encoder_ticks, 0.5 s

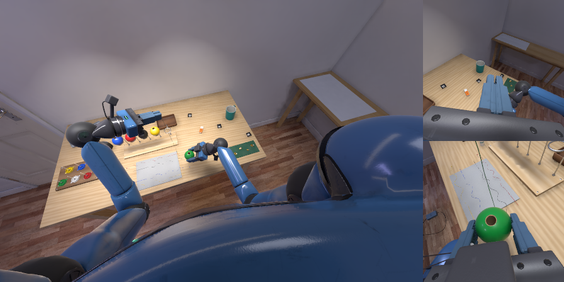R joints -6 -2 96 47 -72 -68, 487 -18 941, 28 73 -63, 93 -37 0, 59. L joints 6 18 129 66 -97 148, 510 59 1294, 37 -87 -33, -92 -39 0, 2. Torso joints 793. Base. Camera 96 -22 1704, 50 -17 -85, -32 -95 0
1980,2028,3142,2580,1229,1269,59,2118,2250,3517,2797,940,3736,2,793,0,0,2048

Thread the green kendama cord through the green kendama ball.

1977,2031,3115,2621,1261,1238,49,2138,2323,3540,2871,983,3829,0,793,0,0,2048
